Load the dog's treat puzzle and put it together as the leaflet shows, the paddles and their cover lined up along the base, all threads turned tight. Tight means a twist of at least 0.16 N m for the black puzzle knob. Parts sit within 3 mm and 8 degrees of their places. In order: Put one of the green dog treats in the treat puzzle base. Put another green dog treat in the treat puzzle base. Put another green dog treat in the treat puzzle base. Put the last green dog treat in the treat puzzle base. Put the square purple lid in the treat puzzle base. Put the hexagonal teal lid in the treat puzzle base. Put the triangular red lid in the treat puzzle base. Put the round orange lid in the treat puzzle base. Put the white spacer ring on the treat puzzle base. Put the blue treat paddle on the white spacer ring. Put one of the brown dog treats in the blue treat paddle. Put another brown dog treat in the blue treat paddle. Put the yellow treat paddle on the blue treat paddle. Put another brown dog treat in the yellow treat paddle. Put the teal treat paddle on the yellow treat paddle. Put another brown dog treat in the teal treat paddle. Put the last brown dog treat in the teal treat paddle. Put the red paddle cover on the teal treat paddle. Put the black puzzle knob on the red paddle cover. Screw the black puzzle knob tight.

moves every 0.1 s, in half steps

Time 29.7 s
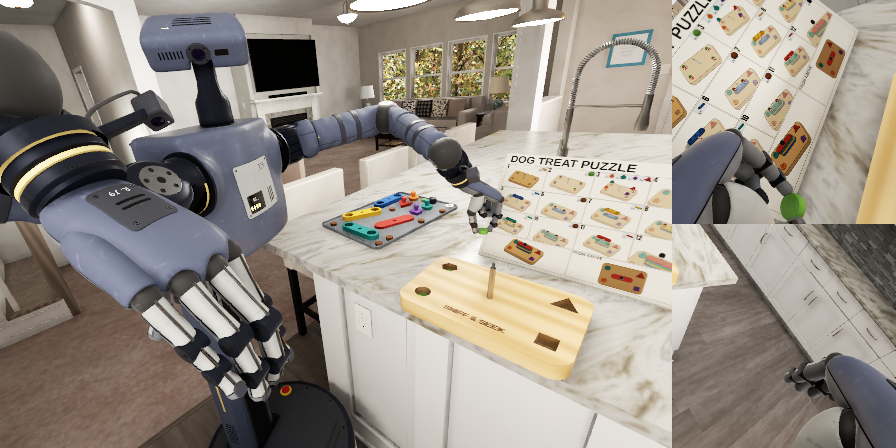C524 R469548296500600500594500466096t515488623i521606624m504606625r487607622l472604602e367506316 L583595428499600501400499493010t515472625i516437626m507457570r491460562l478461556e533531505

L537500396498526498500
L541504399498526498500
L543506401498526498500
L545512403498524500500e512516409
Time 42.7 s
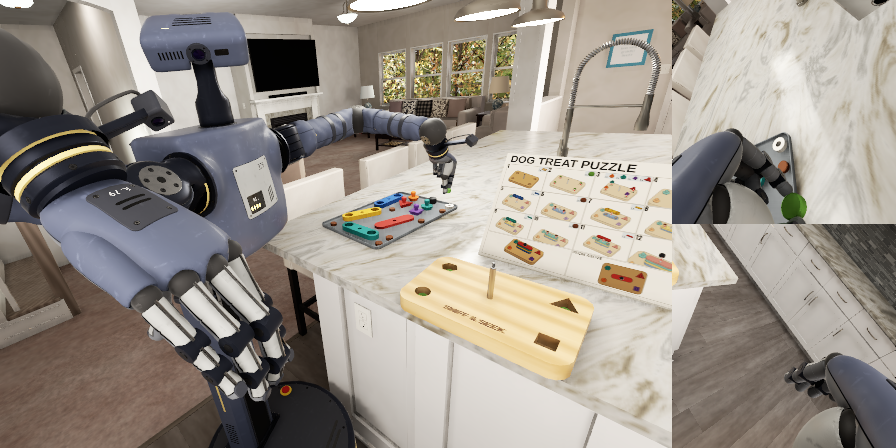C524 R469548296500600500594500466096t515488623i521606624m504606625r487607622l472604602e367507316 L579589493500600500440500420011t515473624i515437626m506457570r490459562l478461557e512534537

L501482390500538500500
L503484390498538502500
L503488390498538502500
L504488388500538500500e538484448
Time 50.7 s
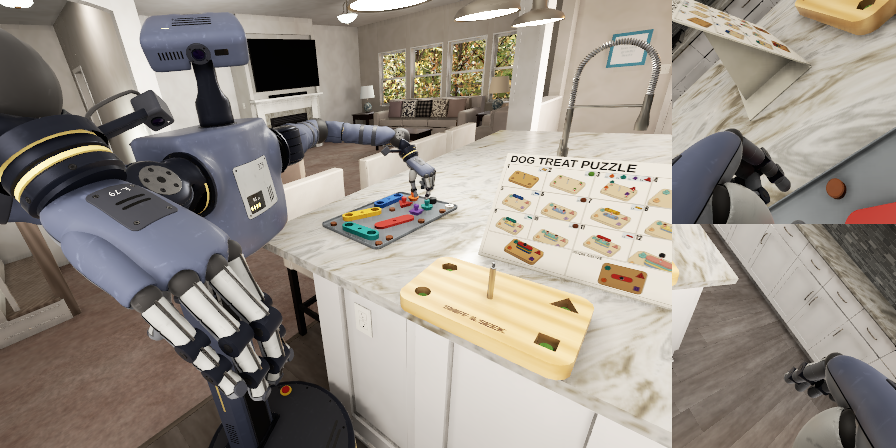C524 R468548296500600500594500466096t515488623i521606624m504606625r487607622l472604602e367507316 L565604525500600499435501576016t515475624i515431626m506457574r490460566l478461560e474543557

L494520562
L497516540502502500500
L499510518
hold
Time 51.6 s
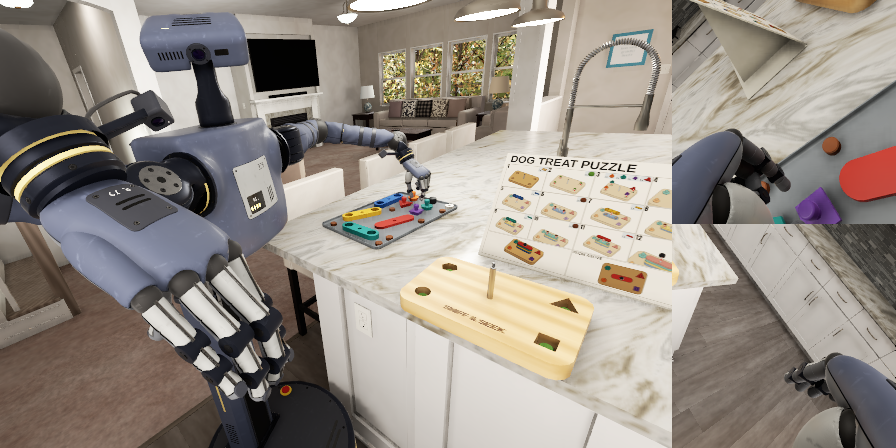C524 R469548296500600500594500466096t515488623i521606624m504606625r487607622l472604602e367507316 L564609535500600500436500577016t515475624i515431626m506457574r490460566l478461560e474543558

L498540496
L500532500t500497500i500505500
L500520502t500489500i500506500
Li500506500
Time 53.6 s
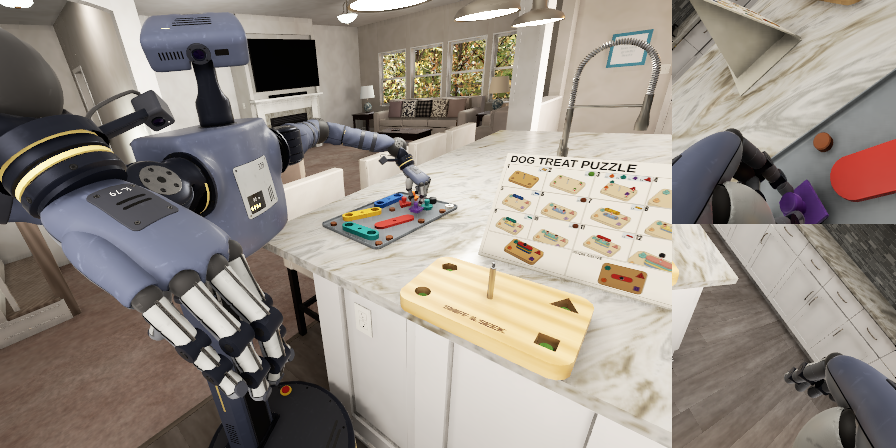C524 R469548296500600500594500466096t515488623i521606624m504606625r487607622l472604602e367507316 L564613533500600500436500577005t516467624i516439625m506456564r490459557l479460552e475543557

L505452450
L509450428r500498499l500499499
L510450410
L511454402
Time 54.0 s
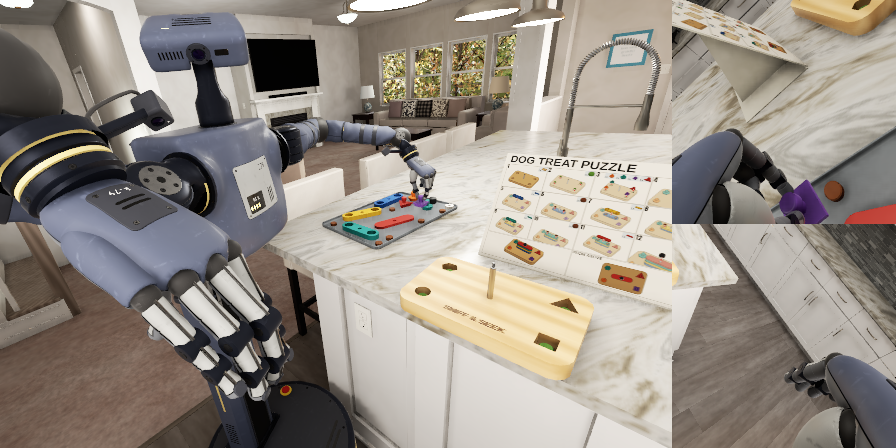C524 R469548296500600500594500466096t515488623i521606624m504606625r487607622l472604602e367507316 L565602519500600501436500577005t516467624i516439625m506455563r490458556l478459551e476542557

L511460398
L511464398498500500500
L511468397
L511470395
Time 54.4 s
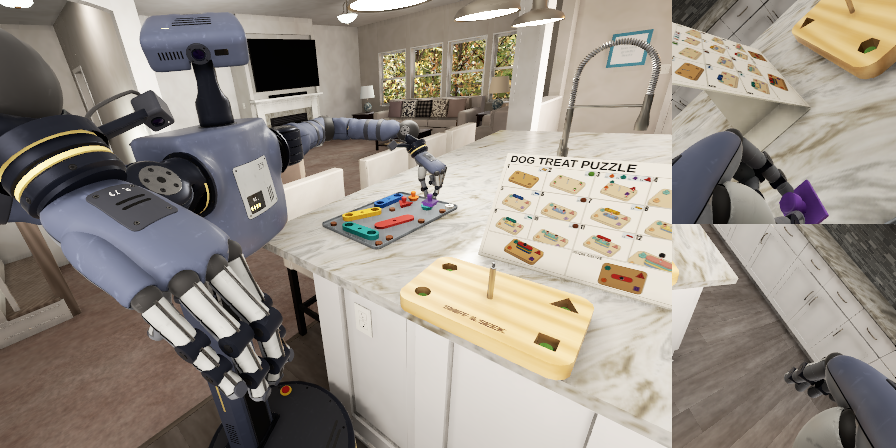C524 R469548296500600500594500466096t515488623i521606624m504606625r487607622l472604602e367507316 L567594497500600500436500577005t516467624i516439625m506455563r490457556l478459551e484541555

L513472395
L511474395
Re500500500 L511476395e567486464
L511478395
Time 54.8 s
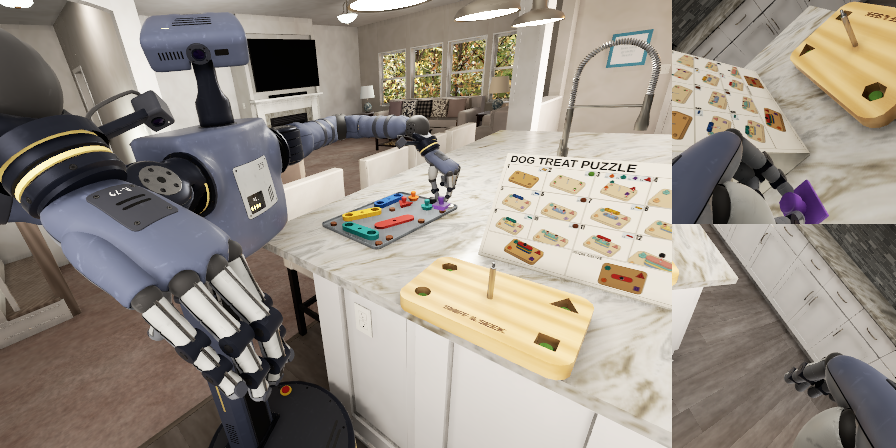C524 R469548296500600500594500466096t515488623i521606624m504606625r487607622l472604602e367507316 L570589474500600500436500577005t516467624i516439625m506455563r490457556l478459551e498540548

L511478395
L511482393
L513484393
L511486393e569480430
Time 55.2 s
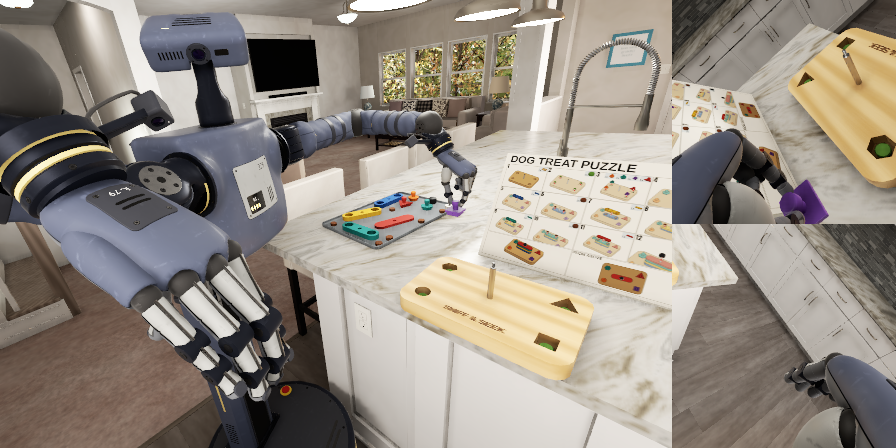C524 R469548296500600500594500466096t515488623i521606624m504606625r487607622l472604602e367507316 L572584450500600500436500577005t516467624i516439625m506455563r490457556l478459551e514537536

L511486393
L511486393
L511492395
L511494393e550488413
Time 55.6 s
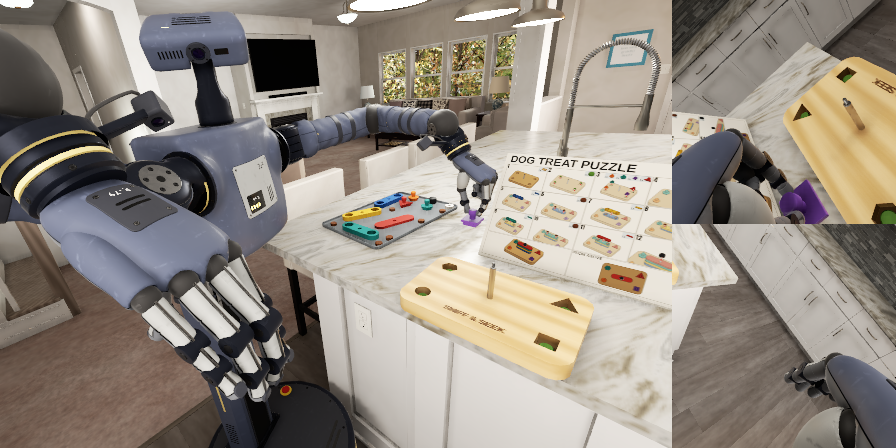C524 R469548296500600500594500466096t515488623i521606624m504606625r487607622l472604602e367506316 L574582427500600500436500577005t516467624i516439625m506455563r490457556l478459551e527533519

L511496393e544486409
L513498393e538488404
L511502393
L511504393
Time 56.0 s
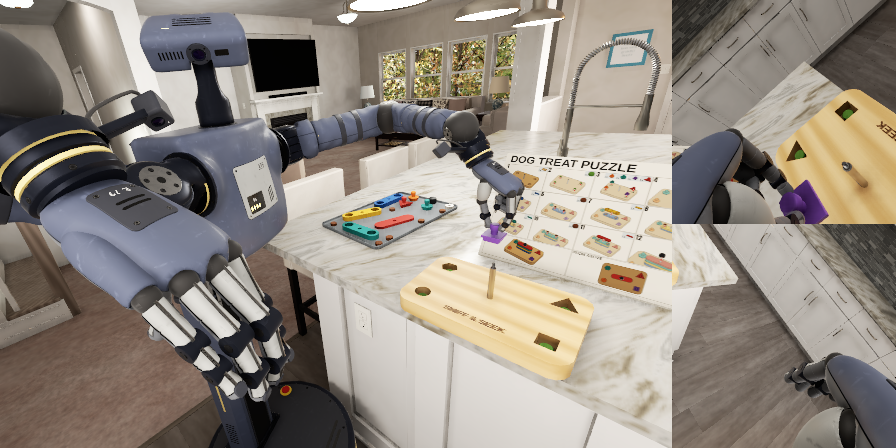C524 R469548296500600500594500466096t515488623i521606624m504606625r487607622l472604602e367507316 L577582403500600500436500577005t516467624i516439625m506455563r490457556l478459551e535531498

L511510393
L511514395
L511522397e505508396
L513528397
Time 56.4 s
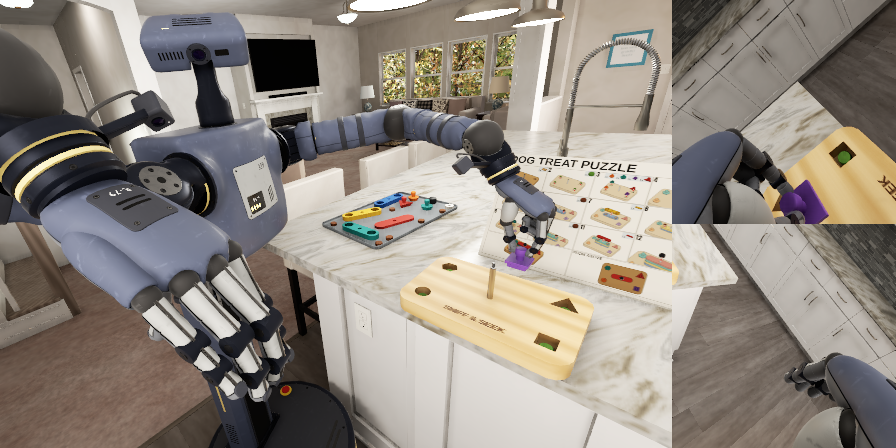C524 R469548296500600500594500466096t515488623i521606624m504606625r487607622l472604602e367507316 L579585380499600500436499577005t516467624i516439625m506455563r490457556l478459551e538533475

L513540403
L510556412
L509562430
L505564456
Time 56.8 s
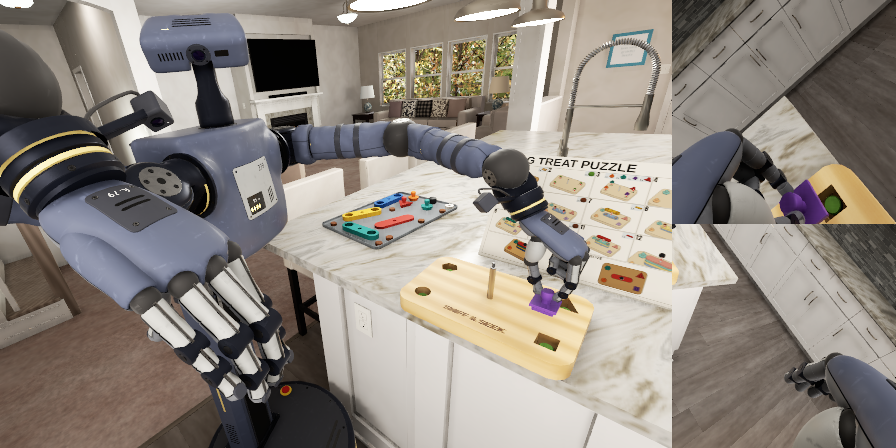C524 R469548295500600500594500466096t515488623i521606624m504606625r487607622l472604602e367507316 L581596360499600500436499577005t516467624i516439625m506455563r490457556l478459551e535541453

L503556478
L503540492
L502522500e498506496
L502510502
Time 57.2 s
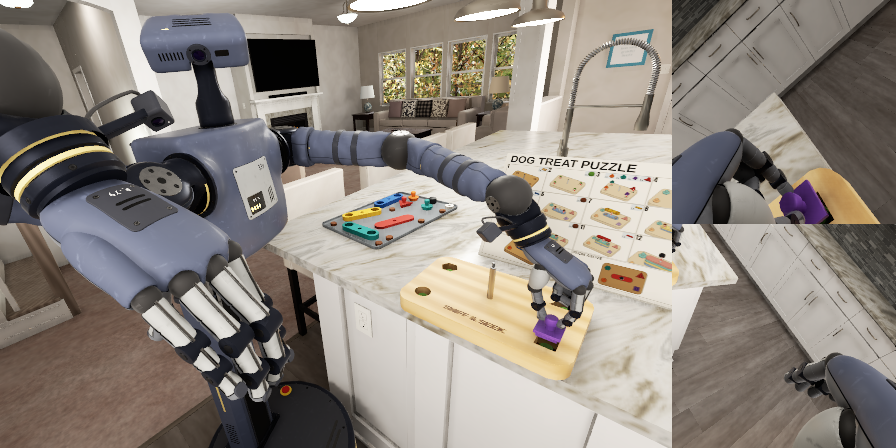C524 R469548296500600500594500466096t515488623i521606624m504606625r487607622l472604602e367507316 L581605357500600500436500577005t516467624i516439625m506455563r490457556l478459551e533546449

L500502500
hold
hold
L500510502500502500500
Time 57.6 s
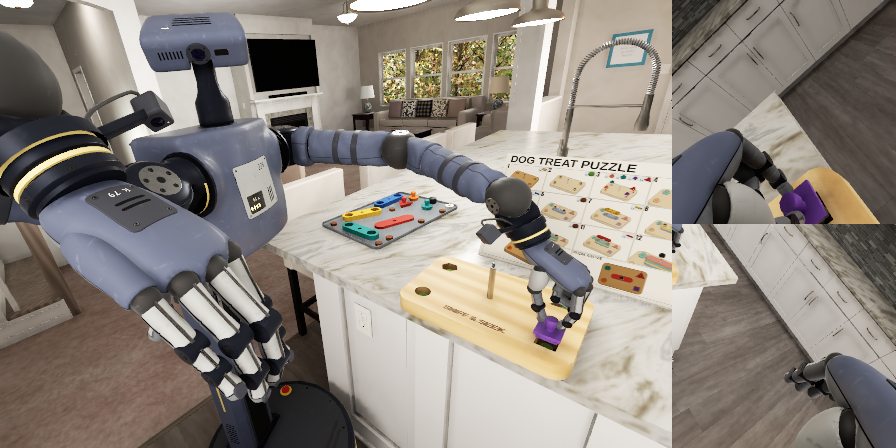C524 R469548296500600500594500466096t515488623i521606624m504606625r487607622l472604602e367507316 L581605357500600500436500577005t516467624i516439625m506455563r490457556l478459551e533546449

L502522502
L502528502
L500524500
L500514500
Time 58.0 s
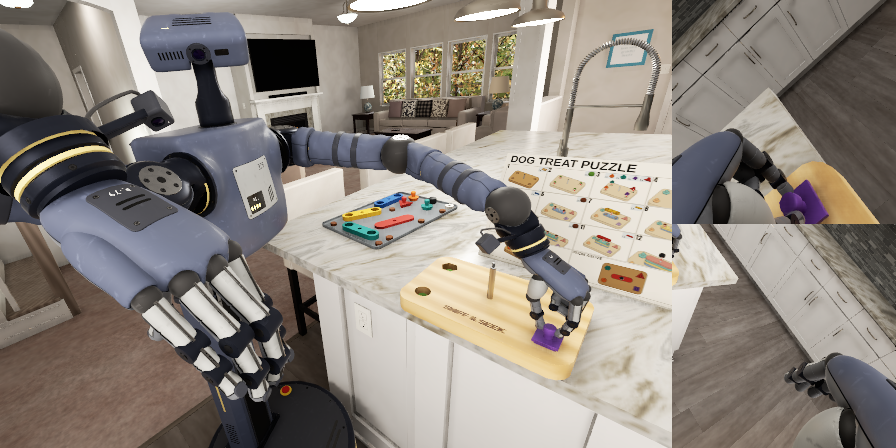C524 R469548296500600500594500466096t515488623i521606624m504606625r487607622l472604602e367507316 L582610357500600500437500577005t516467624i516439625m506455563r490457556l478459551e533549448

hold
hold
Lt502487496i502512496
L500498500t500496499i500504499
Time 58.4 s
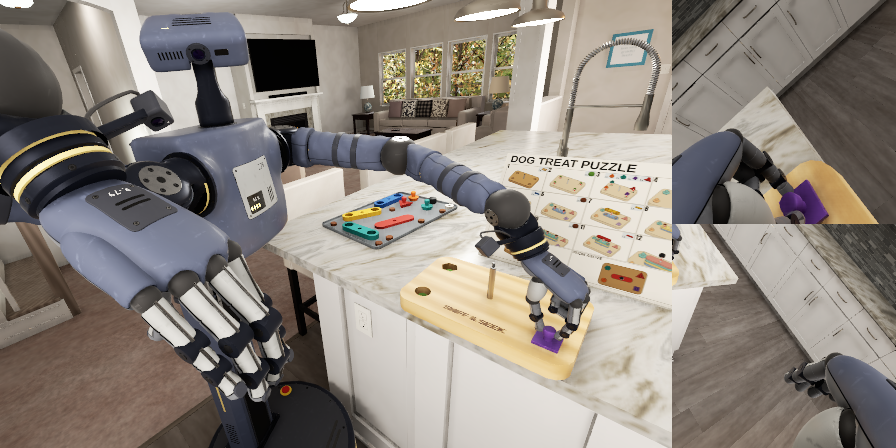C524 R469548296500600500594500466096t515488623i521606624m504606625r487607622l472604602e367507316 L581611357500600500437500577005t516467624i516438625m506455563r490457556l478459551e533549448

L500496500t500501500i500499500
L500494500t500502500i500498500
L500480502t500503500i500497500
L500464504t500504500i500496500
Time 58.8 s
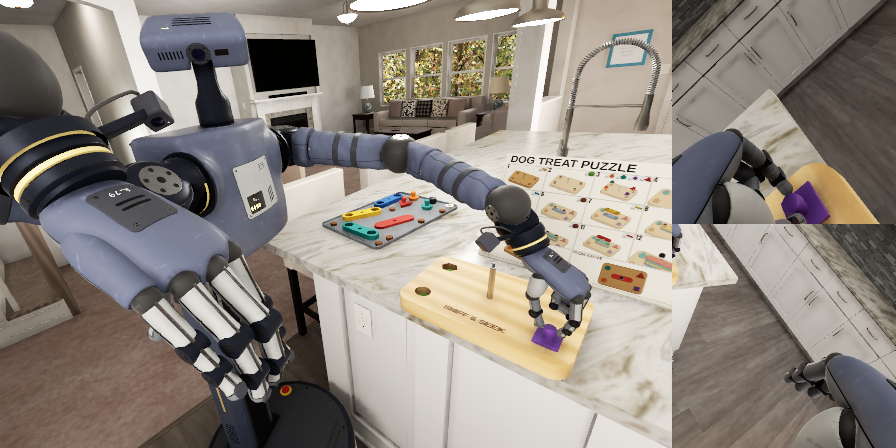C524 R469548295500600500594500466096t515488623i521606624m504606625r487607622l472604602e367507316 L581608357500600500437500577010t516470624i516435626m506455563r490457556l478459551e533548448

L501450512t499505500i499495500m500500502r500500503l500500503
L498442526m500502507r500501504l500501503
L498444556m500502508r500502507l501502506e520458567
L498450584m500501507r500501504l500501504e520458596
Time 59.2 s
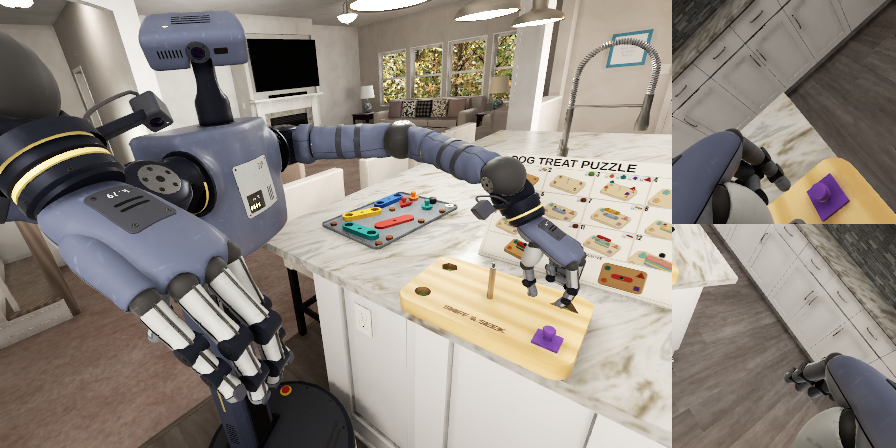C524 R469548295500600500594500466096t515488623i521606624m504606625r487607622l472604602e367506316 L581596366501600500436501577015t515474624i515431626m506457570r490459561l478460556e536541457

L497464606t500501500m500499504r500499504l500500503e517468609
L494478614m500500502r500500502l500500502e508482615
L496484614m500500502r500500502e500488612
L496490614m500500502e493494608
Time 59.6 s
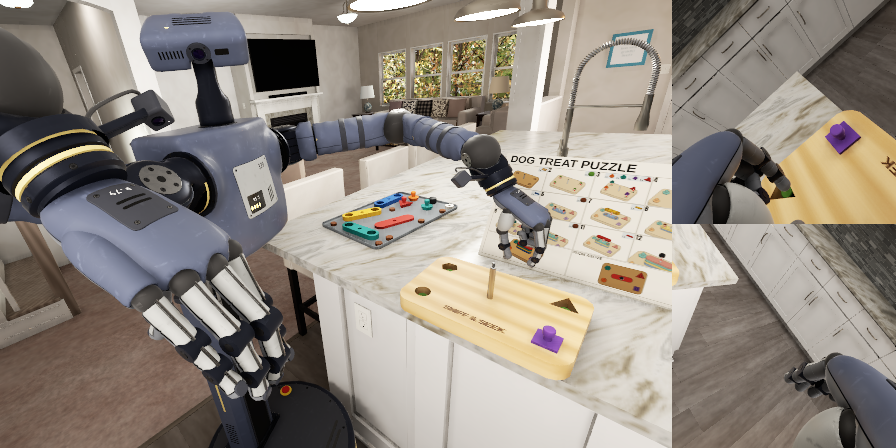C524 R469548296500600500594500466096t515488623i521606624m504606625r487607622l472604602e367506316 L581591390501600500436501577016t515475624i515431626m507457573r490459564l478460558e538536481

L496494614r500501501l501500501e485496605
L494498616r500501501e477500605
L496498616e469502604
L496502616r500501501l500501501e463504598
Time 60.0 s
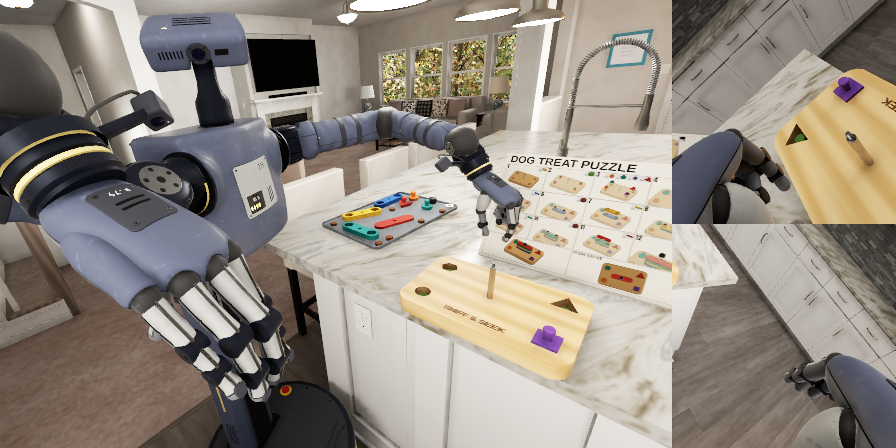C524 R469548296500600500594500466096t515488623i521606624m504606625r487607622l472604602e367507316 L580590415501600499436501577016t515475624i515431626m507457574r490460565l479460559e534536505

L496504614r500500501e458506593
L496506614e454504585
L494508614
L494508614
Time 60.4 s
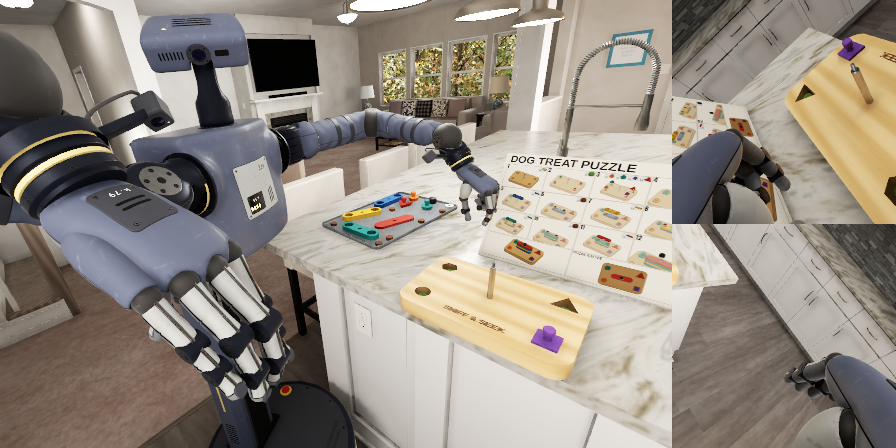C524 R469548296500600500594500466096t515488623i521606624m504606625r487607622l472604602e367507316 L579592440500600500436501577016t515475624i515431626m507457574r490460566l478461560e523537524

L496508614
L496510614
L496510612
L496512612
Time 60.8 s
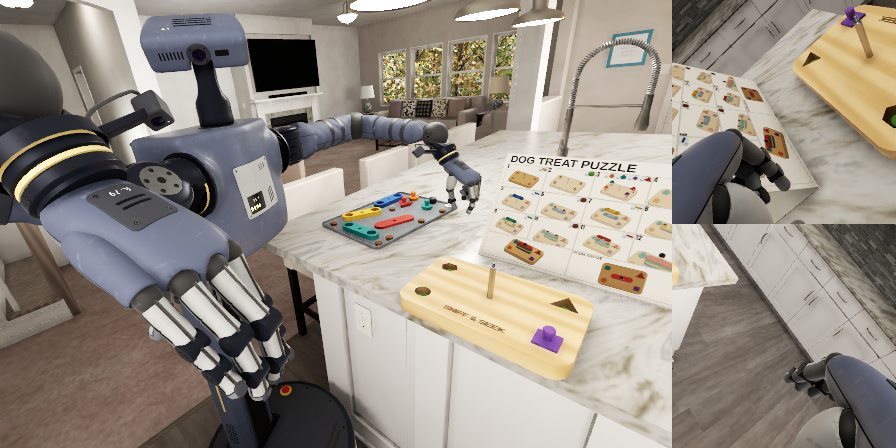C524 R469548296500600500594500466096t515488623i521606624m504606625r487607622l472604602e367507316 L579594465500600500437500577016t515475624i515431626m507457574r490460566l478461560e510540539

L496514614
L496512614
L496514614
L496514612
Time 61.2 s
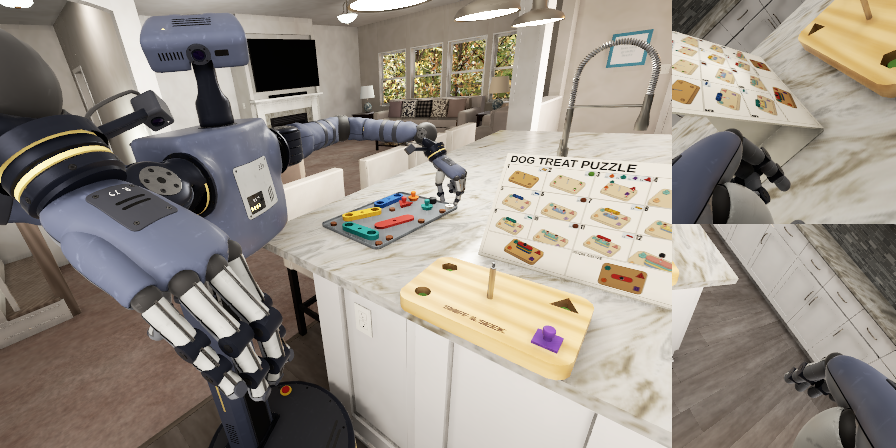C524 R469548296500600500594500466096t515488623i521606624m504606625r487607622l472604602e367507316 L578597489500600500437500577016t515475624i515431626m507457574r490460566l478461560e498542548

L496516612
L496518612
L496518612
L496518612502498500500
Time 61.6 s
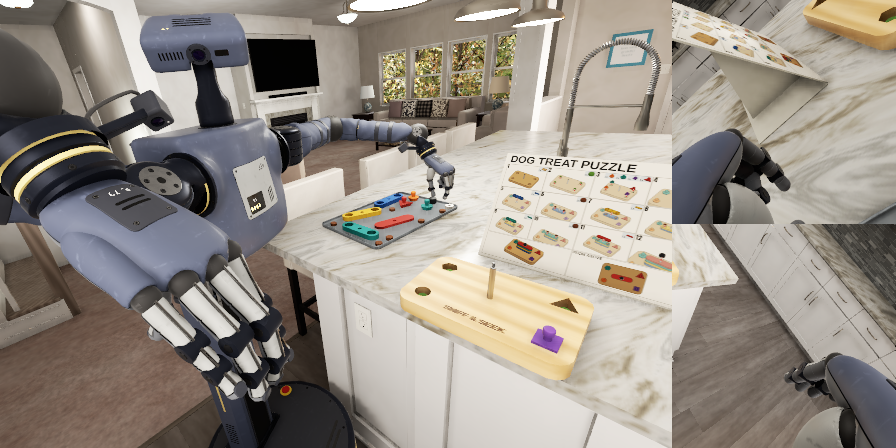C524 R469548296500600500594500466096t515488623i521606624m504606625r487607622l472604602e367507316 L577600514500600500436500577016t515475624i515431626m507457574r490460566l478461560e489542553

L496520612
L497522610
L495522600500500500500
L496520586
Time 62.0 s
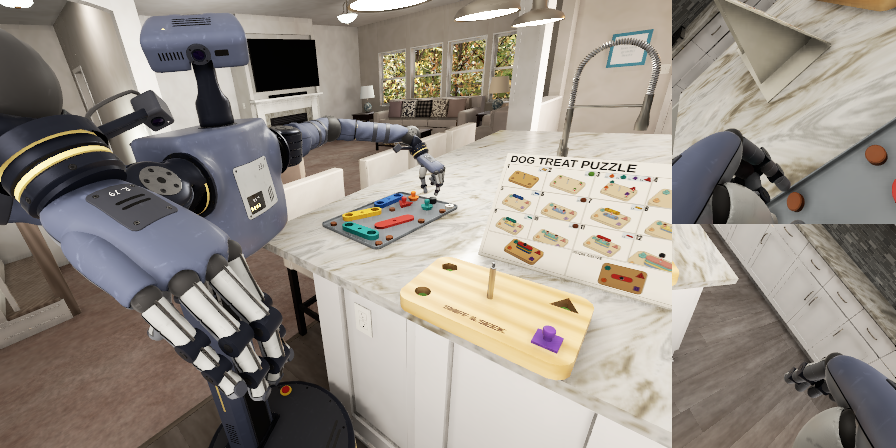C524 R469548296500600500594500466096t515488623i521606624m504606625r487607622l472604602e367507316 L577605537500600500436500577016t515475624i515431626m507457574r490460566l478461560e486542554

L498518564
L499516540
L499510520
L500502506
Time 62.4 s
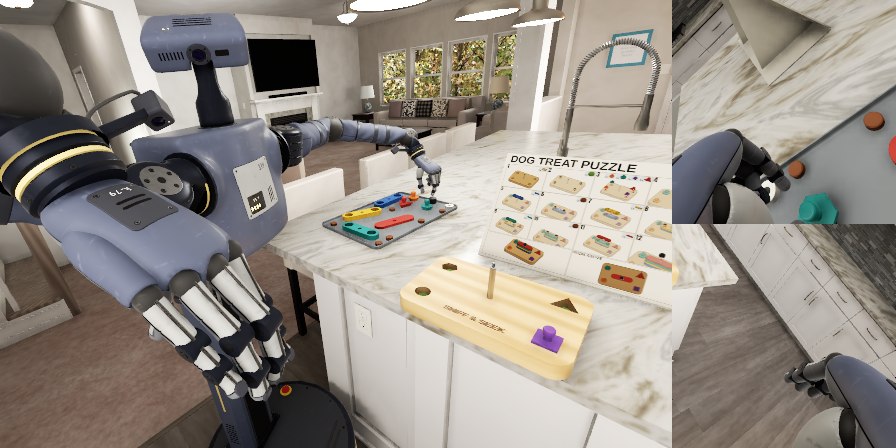C524 R469548296500600500594500466096t515488623i521606624m504606625r487607622l472604602e367507316 L576608545500600500436500577016t515475624i515431626m507457574r490460566l478461560e488542553

hold
hold
L500518498
L498538496
L498542498
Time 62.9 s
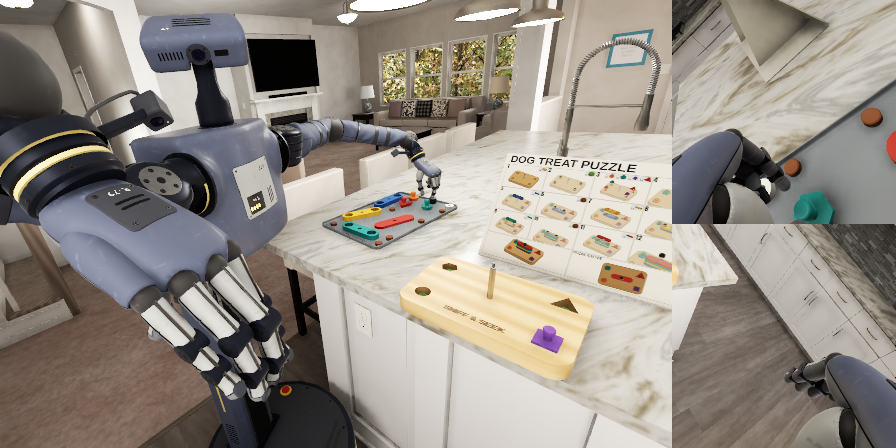C524 R468548296500600500594500466096t515488623i521606624m504606625r487607622l472604602e367507316 L576612544500600500436500577016t515475624i515431626m507457574r490460566l478461560e489543553

L500534500t500496500i500505500
L500520500t500490500i500506500
Li500506500
Lt500496500i500506500
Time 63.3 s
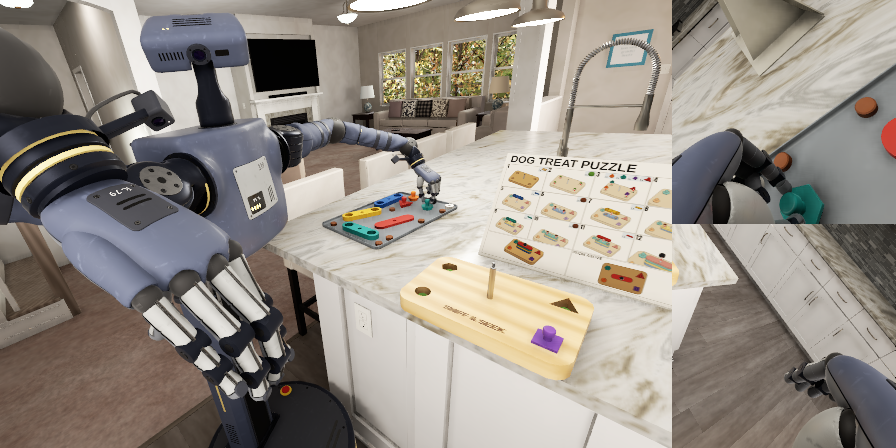C524 R469548296500600500594500466096t515488623i521606624m504606625r487607622l472604602e367507316 L576616544500600500436500577007t515468624i515435626m507457574r490460566l478461560e490543552

L500500500i500503500
Lt500495498i501509497m500500499r500500499l500499499
Lt501486495i502513495m500500497r500500497l501500497
L500498500t502482494i503516494
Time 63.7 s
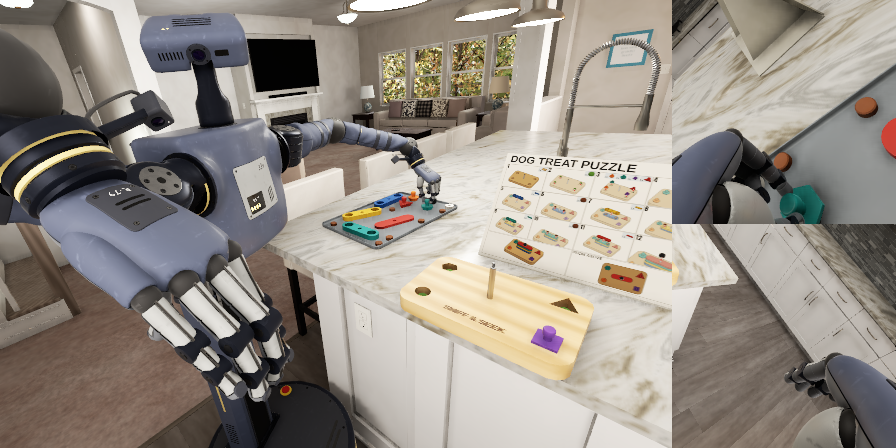C524 R469548296500600500594500466096t515488623i521606624m504606625r487607622l472604602e367507316 L576616544500600500436500577005t515468624i515439625m507457573r490460565l478461559e490543552

L498488498m500500497r500500497l501499497
L499478492500498500500m500500497r500500497l501499497
L496472472500494500500m500500497r500500497
L493472451500490500500m500500497r500500497l500500498
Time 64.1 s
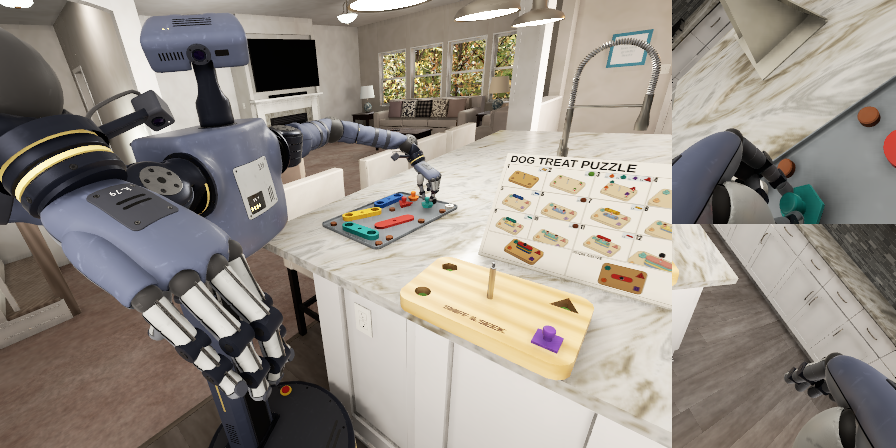C524 R469548296500600500594500466096t515488623i521606624m504606625r487607622l472604602e367507316 L576613542500600500434500575004t515467624i516438625m507457569r490460561l479460555e488543553

L491474429500484500500
L490476411500480500500m500500497r500499497l500500498
L487480401500478500500
L487484397498476500500
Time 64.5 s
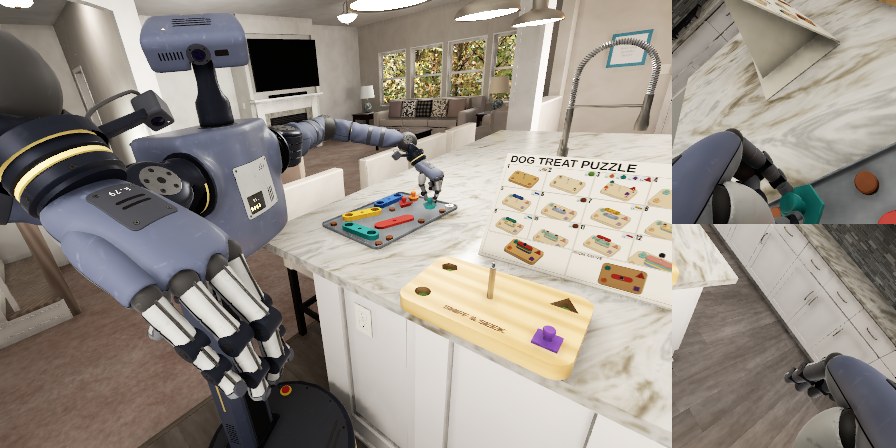C524 R468548296500600500594500466096t515488623i521606624m504606625r487607622l472604602e367507316 L573608524500600501425499566004t515467624i516438625m507457566r490459558l479460553e482541555

L487486395498476500500m500500497r499499498l500499498
L487488395498476500500
L487490395498476500500
L487492395500476500500m500499499r500499499l500499499
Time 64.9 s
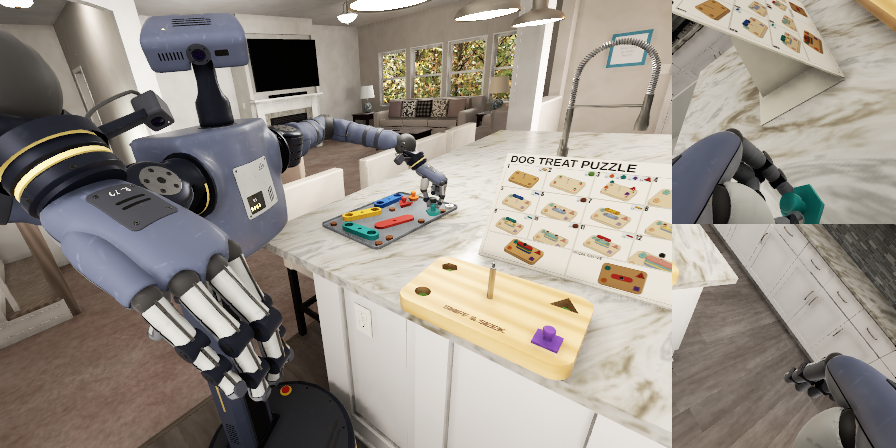C524 R469548296500600500594500466096t515488623i521606624m504606625r487607622l472604602e367507316 L570605501500600500414500551004t515467624i516438625m507456564r490458556l478459551e484541555

L487494395500476500500
L487492395500474500500
L487494397500474502500
L489494397500476500500e577512459
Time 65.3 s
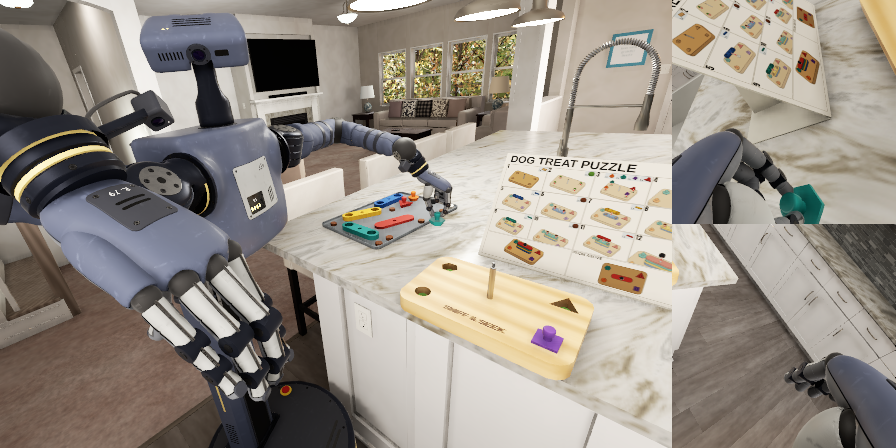C524 R469548296500600500594500466096t515488623i521606624m504606625r487607622l472604602e367507316 L567604478500600500406500535005t515467624i516438625m507456563r490458556l478458551e495544550

L489496395500476500500
L487494395500476500500
L485500395500476500500
L487500395500476500500
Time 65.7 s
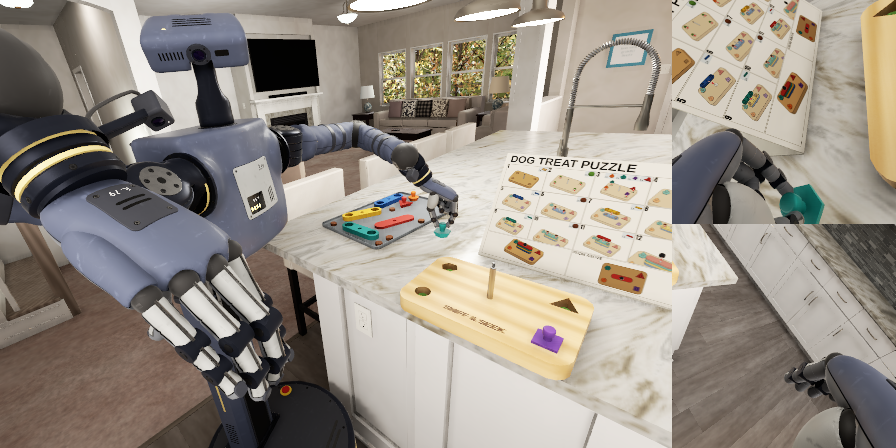C524 R469548296500600500594500466096t515488623i521606624m504606625r487607622l472604602e367507316 L564603455500600500402500518005t515467624i516438625m507456563r490458556l478458551e513547536

L487500395500476500500
L487502397500476500500e575516393
L488504407500478500500e561512400
L489504421500482500500e544514413
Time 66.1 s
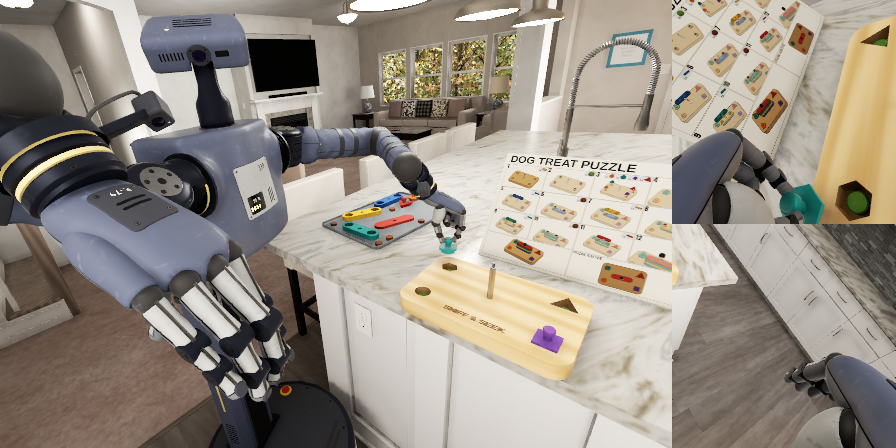C524 R469548296500600500594500466096t515488623i521606624m504606625r487607622l472604602e367507316 L561603433500600500400500500005t515467624i516438625m507456563r490458556l478458551e529551514

L492508443500488500500e528510434
L494510464500492500500
L497506484
hold
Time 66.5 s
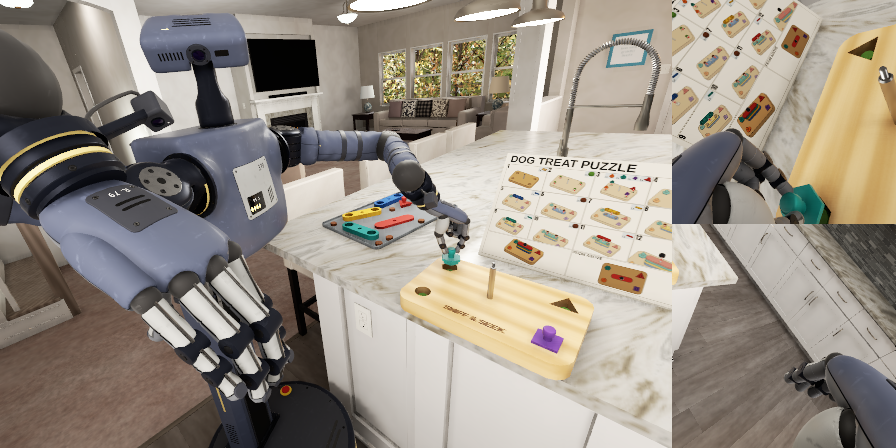C524 R469548296500600500594500466096t515488623i521606624m504606625r487607622l472604602e367507316 L560605424500600500400500493005t515467624i516438625m507456563r490458556l478458551e533553504

hold
hold
Lt503483495r500499500
L498506500500498500500
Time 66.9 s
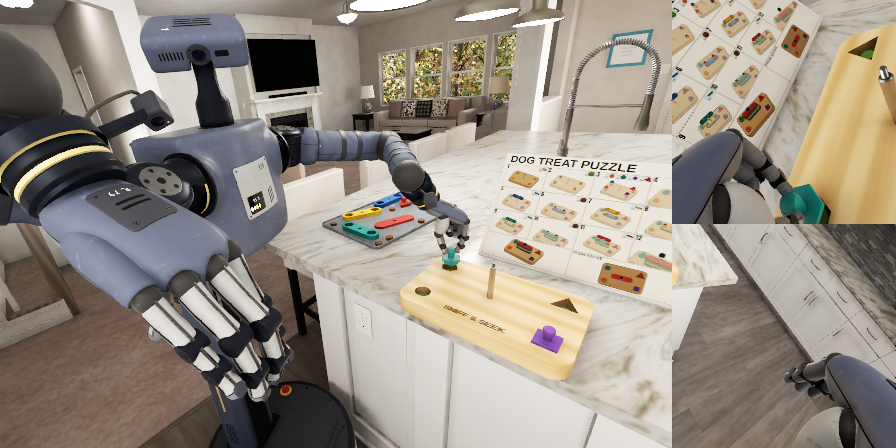C524 R469548296500600500594500466096t515488623i521606624m504606625r487607622l472604602e367507316 L560605424500600500400500493005t516467624i516438625m507456563r490457556l478458551e533553504

L498518502
L498526502
L500526502
L500520500
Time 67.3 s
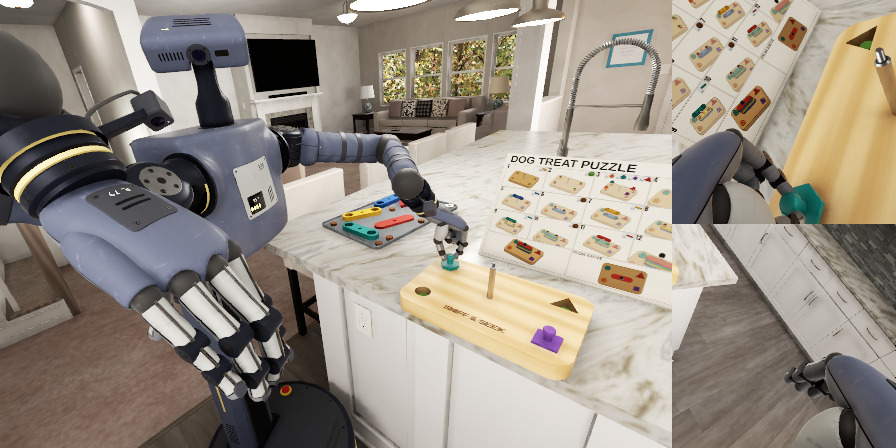C524 R468548296500600500594500466096t515488623i521606624m504606625r487607622l472604602e367507316 L560610424500600500400500492005t516467624i516438625m507456563r490457556l478458551e533556503

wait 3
L500500500
Lt501492498i501508498
Lt499500500i500501500
L500498500t500502500i500499500
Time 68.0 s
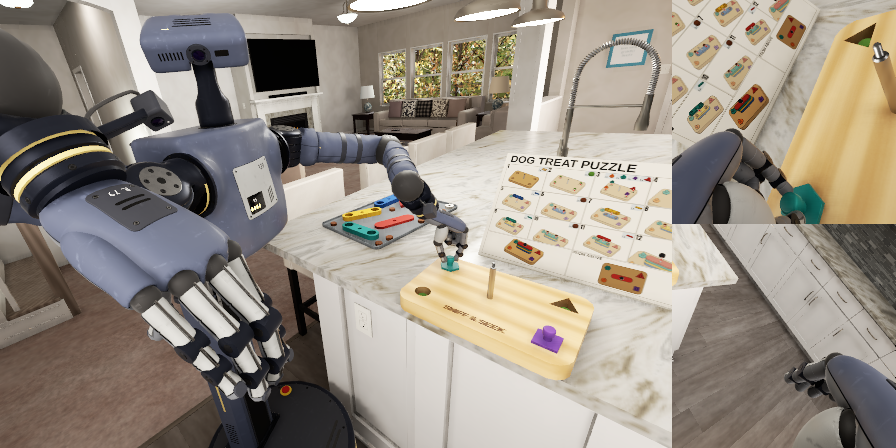C524 R468548296500600500594500466096t515488623i521606624m504606625r487607622l472604602e367507316 L560611424500600500400500492006t516468625i516438626m507456563r490457556l478458551e533556503

L500496500t500503500i500497500
L500490502t500503500i500496500
L500478504t500506500i500494500m500500502r500501502l500501501
L499470516500496500500i500496500m500500506r500500504l501502505
